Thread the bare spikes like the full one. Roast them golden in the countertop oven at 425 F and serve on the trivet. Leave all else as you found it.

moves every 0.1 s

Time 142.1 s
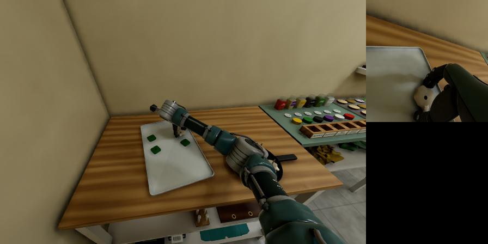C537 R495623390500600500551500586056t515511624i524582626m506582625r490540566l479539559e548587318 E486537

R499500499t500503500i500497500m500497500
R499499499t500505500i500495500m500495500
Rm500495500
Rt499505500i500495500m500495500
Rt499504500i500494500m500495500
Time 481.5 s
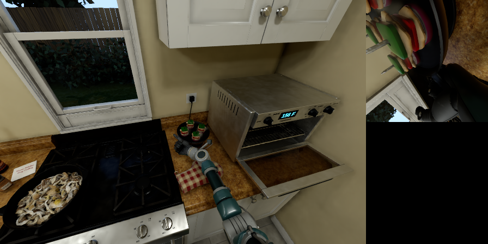C537 R487644401426460555489587549005t515519624i520537572m505540565r490534563l481530562e542632280 E486537

R491523516504504493500e478488521
R494523505502502493500e483491514
R496516501501500493500e490493510
R498510499500499493500e497494509
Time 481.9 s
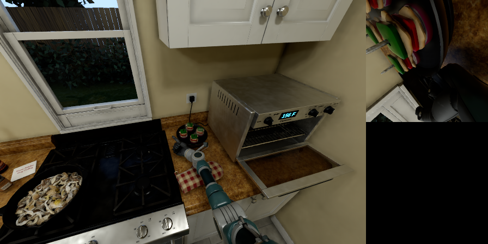C537 R486654406428462558491588547005t515519624i520537572m505540565r490534563l481530562e536629285 E486537

R498506499499499493500e502494509
R498502499499499493500e504493508
R498499499499499492500e504494508
R499498499500499492500e504495507
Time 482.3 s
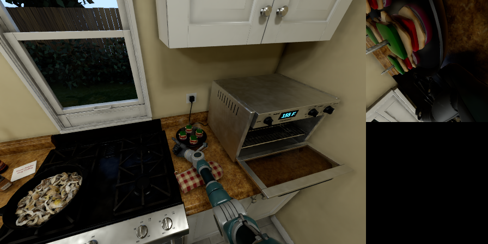C537 R485657406426466559492590542005t515519624i520537572m505540565r490534563l481530562e537628287 E486537

R499498499500499492500e504495507
R499499499498499492500
R498499499497500491500
R498500499497500492500
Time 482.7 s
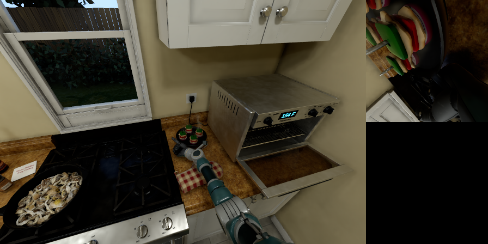C537 R485658406425472559495593537004t515519624i520537571m505540565r490534562l481530562e539627288 E486537

R499501499497499493500
R499501499497499493500
R499501499497500493500m501501498r500503497
R499501499497500494500i500499496r501503496
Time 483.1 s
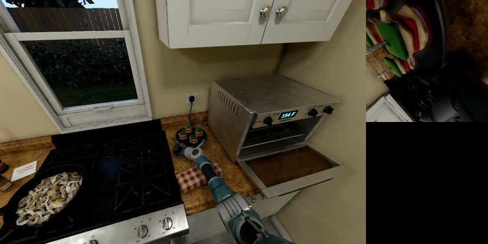C537 R485659406423478560498595532004t515519624i519536570m505539565r490534562l481530561e541626290 E486537

R499502499496500494500i500499495m501502497
R500502500496500494500m500503497r501503496
R500501500496500494500i499500496m500504498
R500501500496500494500m499504499r499503496
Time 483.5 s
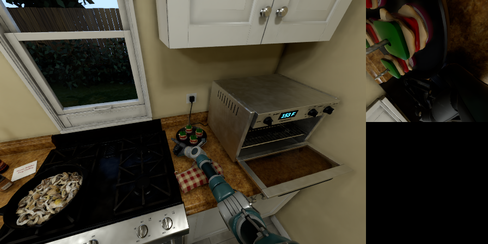C537 R485660407422482560500596528004t515519624i520536567m506539564r491535561l481530561e541625291 E486537

R499501500495500494500
R500501500495500495500
R500501500495500495500
R500501500495500494500i500500498m500502500r499503498
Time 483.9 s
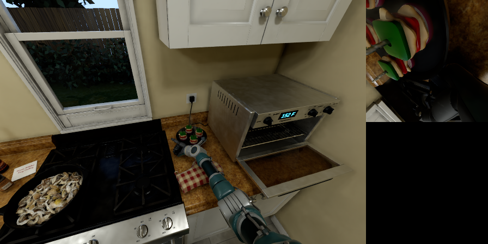C537 R484661407421488561502597523004t515519624i519537565m505539564r491535560l481530561e542624293 E486537

R499501500495500494500i500500497m500503500r499504499l501502499
R500501500496501495500i500500496m500505500l501502498
R500502500496501495500m500505501r499504500
R500501500497500495500m500505501l501501498
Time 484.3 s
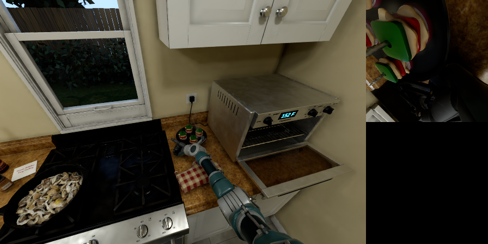C537 R484662407421492561504598518004t515519624i519537562m505539564r490536561l481531560e542623294 E486537

R500500500498500495500m500505501r499504499l502501498
hold
hold
Rt501479500i500497503m500499506r500499506l501500506
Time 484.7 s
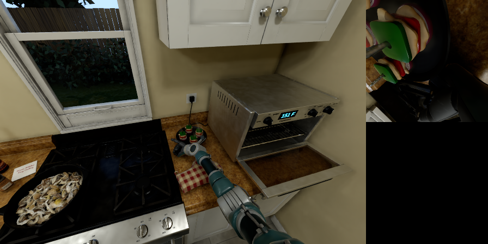C537 R484662407421493561505598517005t515519624i519537562m505539565r490536561l481531560e541623294 E486537

Rt501478500i501498504m500501508r500500508l501502508
Ri501499506m501501509r500501508l500501508
Rt500491499i502500507m501502509r499501509l498502508
Rt500495500i501500506m501502509r499502509l498502508
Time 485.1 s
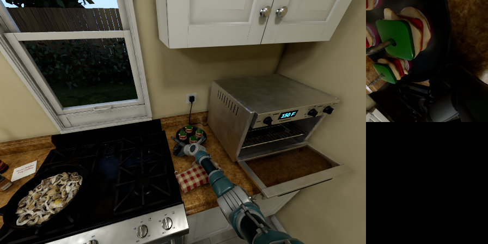C537 R484663407421495561506599516026t516497625i520536570m506539574r490536570l480532570e541622294 E486537

R499497498t500496500i501498504m500503509r499502509l499504508
Ri499496500m499504509r500503509l500505508
Ri498494498m499502507r500504509l499505508
R499498498498500499500i496494498m500500506r500505509l499505508
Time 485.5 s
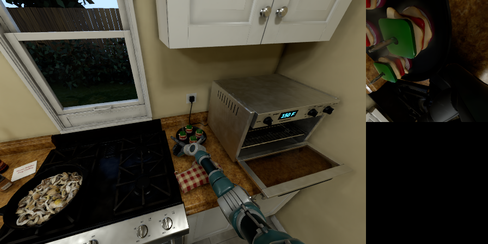C537 R484663407421495561507598516031t516493625i520534575m506543586r489539582l478537580e542622294 E486537

R499498499497500500500i496495498m500499505r500503507l499506507
R499497499497500501500i496495498m500499505r500502506l499507507
Ri498494498m500500505r500501505l499506506
R499498498i500494498m500500505r500500505l499504505
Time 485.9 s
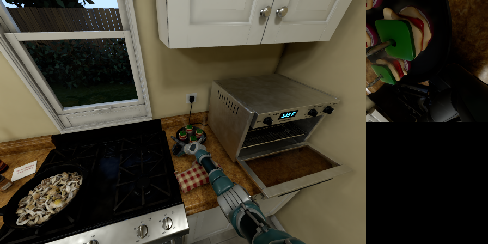C537 R484663407421496561505599513028t516493625i517530577m506542592r489542590l478543588e541622295 E486537

Ri503495499m500500505r500500504l498501504
Ri503497502m500500505r500500504l498501503
Ri503499505m500500505r500501505l498501503
R499497498499500499500i502501507m500500505r500502505l498501503
